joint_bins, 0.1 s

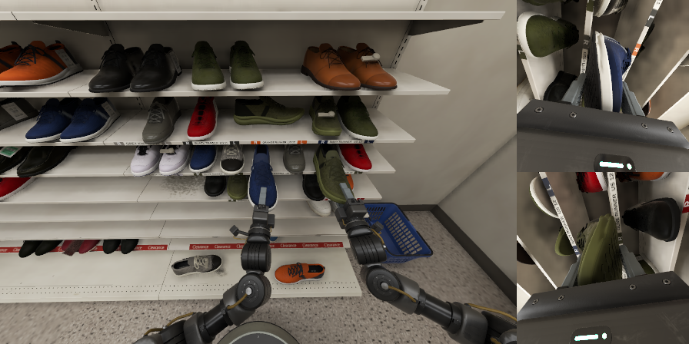R joints 12 45 -55 120 53 -25 -68, 559 -305 891, 100 2 5, 5 0 -100, 56. L joints 9 -4 -58 103 53 -11 -104, 541 -19 891, 99 -11 11, -11 1 99, 55. Torso joints 672. Base. Head 0 42. Camera 134 -1 1375, 74 0 -67, 0 -100 0

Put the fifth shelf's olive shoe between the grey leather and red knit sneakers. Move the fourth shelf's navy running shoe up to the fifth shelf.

138 124 128 114 118 128 138 108 138 126 134 113 121 127 139 106 128 128 128 128 128 128
